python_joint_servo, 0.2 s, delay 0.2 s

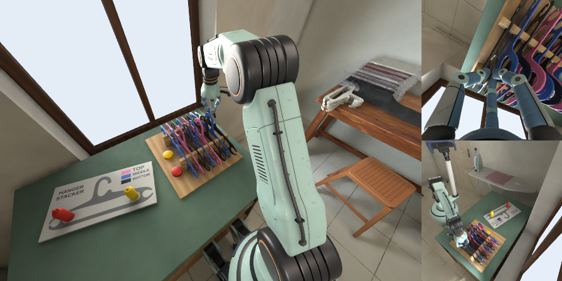R joints 21 27 74 1 68 -110, 520 -209 199, -1 -5 -100, 1 100 -5, 1, tips 0 -11 146, 5 4 146, -7 5 145. Torso joints 182. Base. Camera 40 163 668, 52 -40 -75, -61 -80 0
arm.servo_j([0.365, 0.477, 1.293, 0.021, 1.186, -1.924])
arm.gripper.move(0.001)
arm.move_thumb(0.000, -0.011, 0.146)
arm.move_index(0.005, 0.004, 0.146)
arm.move_middle(-0.007, 0.005, 0.145)
torso.move(0.182)
base.move(0.000, 0.000, 0.000)

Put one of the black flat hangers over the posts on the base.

arm.servo_j([0.368, 0.459, 1.253, 0.021, 1.244, -1.925])
arm.gripper.move(0.000)
arm.move_thumb(0.000, 0.002, 0.139)
arm.move_index(-0.010, -0.006, 0.135)
arm.move_middle(0.007, -0.004, 0.136)
